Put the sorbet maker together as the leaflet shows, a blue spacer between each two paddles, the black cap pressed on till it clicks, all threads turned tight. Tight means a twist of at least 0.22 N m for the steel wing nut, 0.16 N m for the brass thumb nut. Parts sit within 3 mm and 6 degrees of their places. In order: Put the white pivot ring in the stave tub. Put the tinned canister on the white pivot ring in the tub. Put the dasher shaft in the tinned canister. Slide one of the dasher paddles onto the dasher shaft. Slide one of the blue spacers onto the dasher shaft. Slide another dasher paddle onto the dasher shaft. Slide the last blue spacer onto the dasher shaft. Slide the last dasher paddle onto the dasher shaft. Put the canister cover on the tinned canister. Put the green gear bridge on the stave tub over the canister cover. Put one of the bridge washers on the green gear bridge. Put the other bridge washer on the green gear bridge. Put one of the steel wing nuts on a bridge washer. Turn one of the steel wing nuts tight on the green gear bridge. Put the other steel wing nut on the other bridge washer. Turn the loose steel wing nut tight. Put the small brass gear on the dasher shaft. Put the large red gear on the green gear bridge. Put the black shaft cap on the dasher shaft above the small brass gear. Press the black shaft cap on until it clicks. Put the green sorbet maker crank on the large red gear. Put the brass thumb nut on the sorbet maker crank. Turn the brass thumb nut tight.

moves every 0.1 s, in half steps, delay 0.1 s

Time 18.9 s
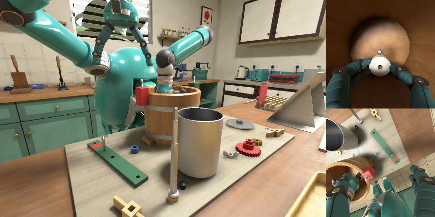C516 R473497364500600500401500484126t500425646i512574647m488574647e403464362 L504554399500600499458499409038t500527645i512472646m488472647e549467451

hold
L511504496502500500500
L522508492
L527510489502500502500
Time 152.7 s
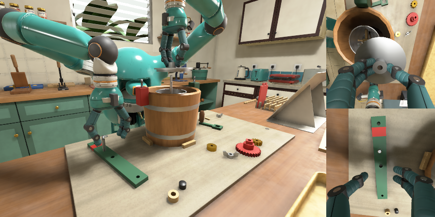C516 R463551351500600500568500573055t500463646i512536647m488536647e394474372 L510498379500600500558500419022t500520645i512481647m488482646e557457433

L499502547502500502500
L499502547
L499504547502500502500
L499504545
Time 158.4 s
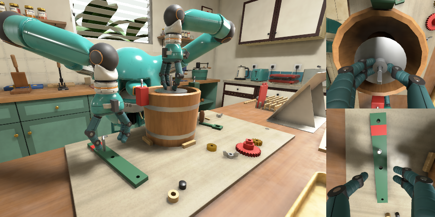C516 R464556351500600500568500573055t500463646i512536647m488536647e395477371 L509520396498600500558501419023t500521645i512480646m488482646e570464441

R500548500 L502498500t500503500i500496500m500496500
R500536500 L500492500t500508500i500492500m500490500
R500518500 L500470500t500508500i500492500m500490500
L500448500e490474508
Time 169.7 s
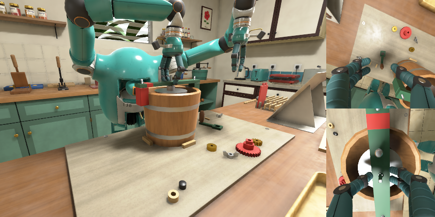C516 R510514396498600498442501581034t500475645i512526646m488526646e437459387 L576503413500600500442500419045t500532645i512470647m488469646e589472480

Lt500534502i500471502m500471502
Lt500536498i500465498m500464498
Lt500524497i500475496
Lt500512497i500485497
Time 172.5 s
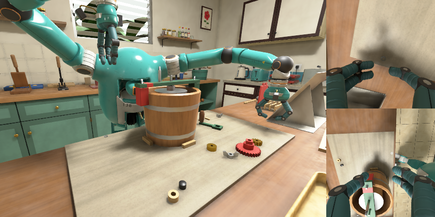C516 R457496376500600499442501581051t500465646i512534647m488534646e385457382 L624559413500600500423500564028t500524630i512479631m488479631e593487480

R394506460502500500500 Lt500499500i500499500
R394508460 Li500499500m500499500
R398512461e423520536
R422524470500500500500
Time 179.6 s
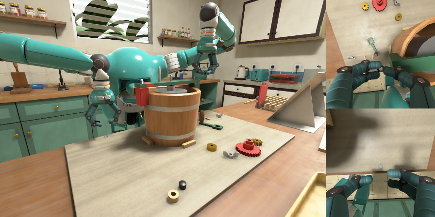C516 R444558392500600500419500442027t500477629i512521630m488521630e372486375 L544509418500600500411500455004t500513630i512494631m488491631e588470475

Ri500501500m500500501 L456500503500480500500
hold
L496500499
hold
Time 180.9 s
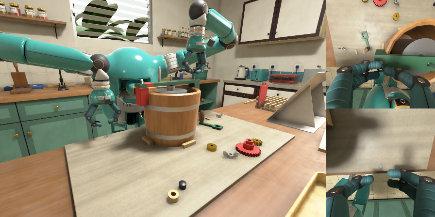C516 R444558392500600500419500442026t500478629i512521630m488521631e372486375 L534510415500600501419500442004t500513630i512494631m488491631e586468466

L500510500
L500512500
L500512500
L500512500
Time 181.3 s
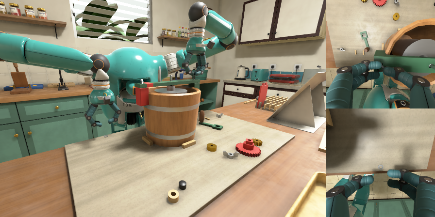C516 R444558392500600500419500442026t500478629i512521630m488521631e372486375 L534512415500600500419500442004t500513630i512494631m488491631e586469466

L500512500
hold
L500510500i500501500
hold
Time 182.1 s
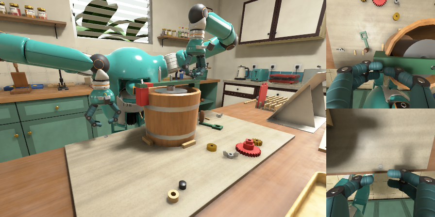C516 R444558392500600500419500442026t500478629i512521630m488521631e372486375 L535513415500600500419500442003t500513629i512495629m488492631e586470467

L504506501
L502506502
hold
L499506504
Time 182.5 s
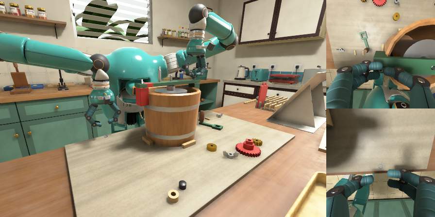C516 R444558392500600500419500442026t500478629i512521630m488521631e372486375 L535513415500600500419500442003t500513629i512495629m488492631e586470467

L497506504
L498506502
L498506500
hold
L500506498
hold
L502506498
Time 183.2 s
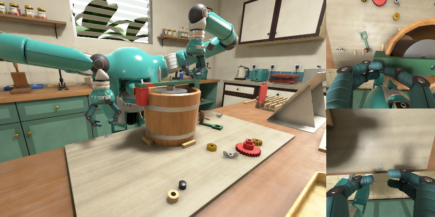C516 R444558392500600500419500442026t500478629i512521630m488521631e372486375 L535513415500600500419500442003t500513629i512495629m488491631e586470466

L502506500
L500506502
hold
hold
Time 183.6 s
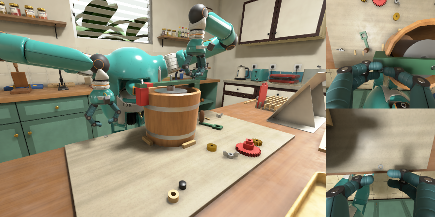C516 R444558392500600500419500442026t500478629i512521630m488521631e372486375 L535513415500600500419500442003t500513629i512495629m488491631e586470467

L497506504
hold
L496506501
Le498496500
L496506497
L499506496
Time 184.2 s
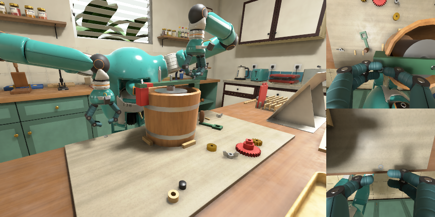C516 R444558392500600500419500442026t500478629i512521630m488521631e372486375 L534513415500600500419500442003t500513629i512495629m488491631e586469467

L503506496
L504506499
L504506501
L503500505
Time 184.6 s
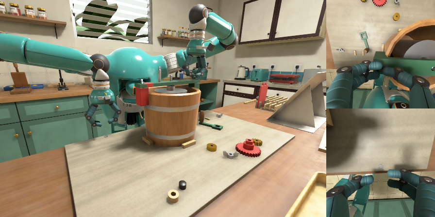C516 R444558392500600500419500442026t500478629i512521630m488521631e372486375 L535514415500600500419500442002t500512629i512495630m488491631e586469467

L501500506t500497499
L498500508
L496500507
L495500505
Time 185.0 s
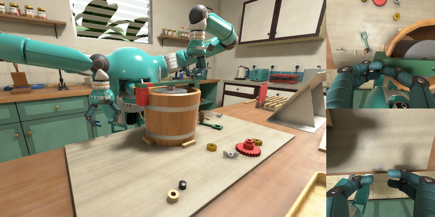C516 R444558392500600500419500442026t500478629i512521630m488521631e372486375 L535514415500600500419500442001t500512629i512495630m488493630e586469467

L495500503
L498500502
hold
hold
L500504502
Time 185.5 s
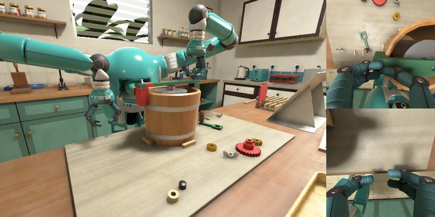C516 R444558392500600500419500442026t500478629i512521630m488521631e372486375 L535514415500600500419500442001t500512629i512495630m488492631e586469467

L500506500
hold
L500502500
hold
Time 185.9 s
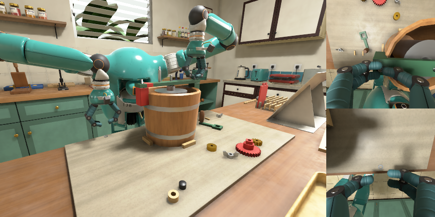C516 R444558392500600500419500442026t500478629i512521630m488521631e372486375 L535514415500600500419500442001t500512629i512495630m488492631e586470467

hold
L500506500
L500512500
hold
hold
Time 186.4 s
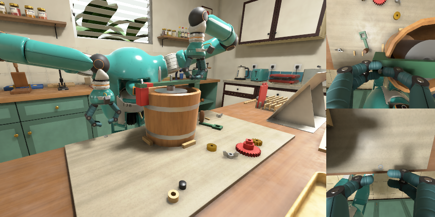C516 R444558392500600500419500442026t500478629i512521630m488521631e372486375 L535516415500600500419500442001t500512629i512495630m488492630e586470467

Lt500498499m500503499
L500500500t500499500i500501500m500501500
Lt500501500i500499500m500499500
Lt500502500i500497500m500498500
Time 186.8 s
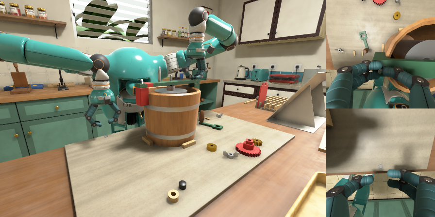C516 R444558392500600500419500442026t500478629i512521630m488521631e372486375 L535516415500600500419500442001t500512629i512495630m488492631e586470467

Lt500504500i500496500m500496500
L502500500t500505500i500495500m500495500
L502498500t500512501i500487500m500487500
L500494500t500509501i500484500m500485500
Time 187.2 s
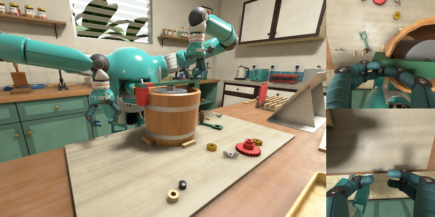C516 R444558392500600500419500442026t500478629i512521630m488521631e372486375 L535516415500600500419500442010t500516629i512491630m488488630e586470467

L500488500i500488500m500490500
L500484500m500497500
L500476500i500499501
L498472500
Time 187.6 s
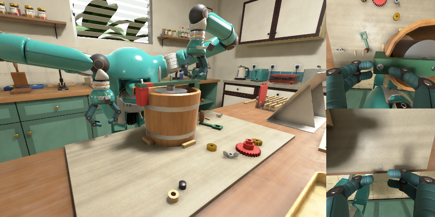C516 R444558392500600500419500442026t500478629i512521630m488521631e372486375 L535513415500600500419500442030t500524630i512477630m488477630e586470467

L500476498
L500486498
L500494500
hold
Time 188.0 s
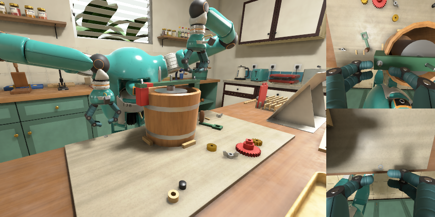C516 R444558392500600500419500442026t500478629i512521630m488521631e372486375 L535508415500600500419500442030t500524630i512478631m488477630e585468466

hold
R500522498 L500490500
R502544498 L500480500
R502550498 L500484500
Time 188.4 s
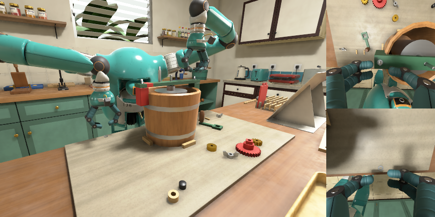C516 R444561392500600500419500442026t500478629i512521630m488521631e372487375 L535507415500600500419500442030t500524630i512478631m488477630e585468466

R500544498
R500538500
R500528500e505510497
R500516500 Le499494504
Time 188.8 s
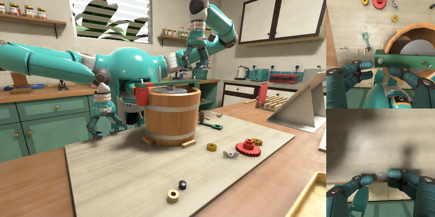C516 R444571391500600500419500442026t500478629i512521630m488521631e374493374 L535505415500600500419500442030t500524630i512478631m488477630e585467466

hold
hold
hold
hold
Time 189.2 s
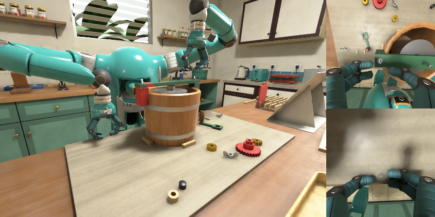C516 R444571391500600500419500442026t500478629i512521630m488521631e374493373 L535506415500600500419500442030t500524630i512478631m488477630e585467466

Rt500500501
Ri500500501
hold
Rt500504501i500496501m500496500
R498502502t500505500i500495500m500495500
R496502501m500495500
Rt500503500i500495500m500495500
Rt500503500i500495500m500495500
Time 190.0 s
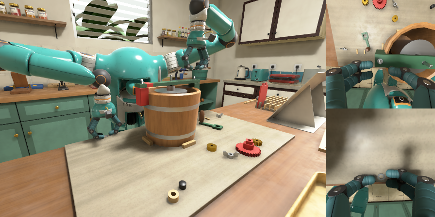C516 R444571391500600500419500442018t500482629i512518631m488517631e374493374 L535506415500600500419500442030t500524630i512478631m488477630e585467466

Ri500495500m500495500
Rt500503500i500495500m500495500
Rt500504500i500495500m500495500
Rt500504500i500495500m500495500
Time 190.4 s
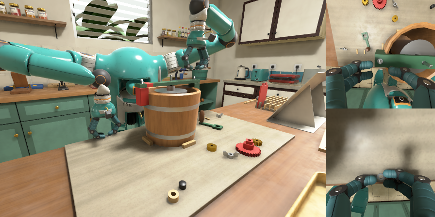C516 R444571392500600500419500442011t500484629i512512631m488512631e374493374 L535506415500600500419500442030t500524630i512478631m488477630e585467466

Rt500504500i500495500m500495500
Rt500504500i500495500m500495500
Rt500501499i500499499m500499499
Rt500503498i500498498m500497498
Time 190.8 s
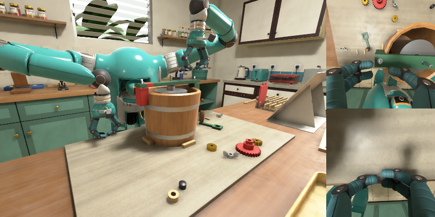C516 R444571391500600500419500442004t500486630i512509632m488508632e374493374 L535505415500600500419500442030t500524630i512478631m488477630e585467466

hold
Rt500504498i500496498m500496498
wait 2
R500490502 L529498498
R500472502 L564496497
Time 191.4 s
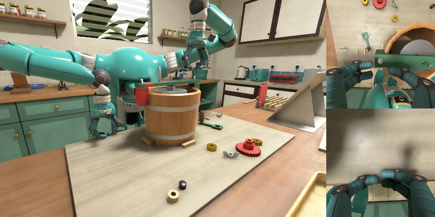C516 R444571391500600500419500442005t500486630i512509631m488508631e374493374 L535506415500600500419500442030t500524630i512478631m488477630e585467466

R502442500 L593494496
R500416500 L605494497
R500400498 L611494496498500498500
R502392498 L609494496
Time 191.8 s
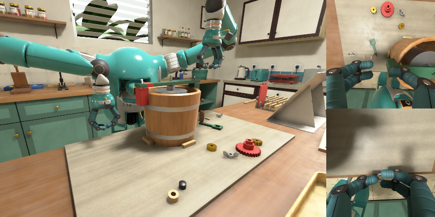C516 R444560392500600499419500442003t500487630i512509631m488506630e372487375 L552504414499600500419500442030t500524630i512478631m488477630e588470474

R513390495m500499500e505442513 L595496495
R528394491e523446507 L574498497
R547402487e546456497 L541498498
R565410482m500501500e565462491 Le499494504
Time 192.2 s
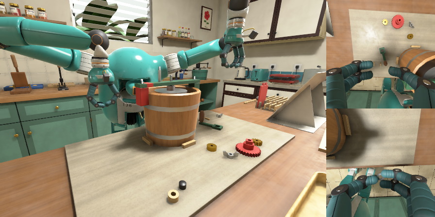C516 R446536391500600500419500442003t500487630i512509631m488505630e373475378 L573503413499600500419500442030t500524630i512478631m488477630e590473480

R578424479e580468488
R588434477e592470490 L500500500
R593440476
R595442474498500500500
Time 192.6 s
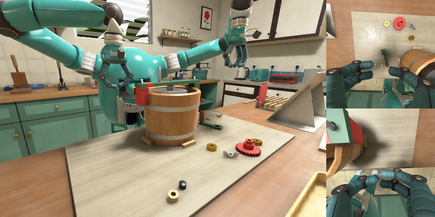C516 R462519387500600501419500442003t500487630i512509631m488505630e389468376 L574503413500600500419500442030t500524630i512478631m488477630e589472480

R582452478
R565462482
R536478491
hold
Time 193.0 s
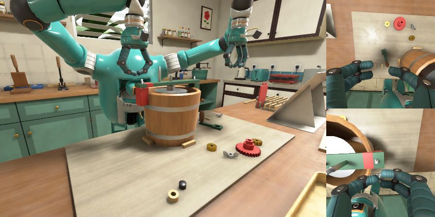C516 R480508382500600501419500442003t500487630i512509631m488506630e407464376 L574503413500600500419500442030t500524630i512478631m488477630e589472481

hold
hold
Rm500501501
hold
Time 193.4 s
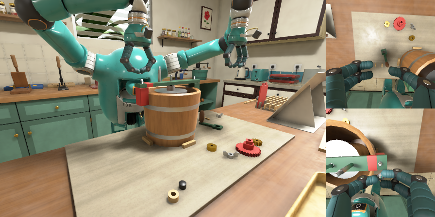C516 R481507382500600500419500442003t500487630i512509631m488506630e408463376 L574503413500600500419500442030t500524630i512478631m488477630e589472481

hold
R506504493
R511506486
R512508482
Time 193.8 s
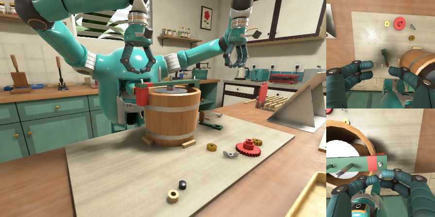C516 R482507381500600500419500442003t500487630i512510631m488506630e409463376 L574503413500600500419500442030t500524630i512478631m488477630e589472481

R511506484
R508504489498500500500
R505504495
R502506498i500495496m500501501
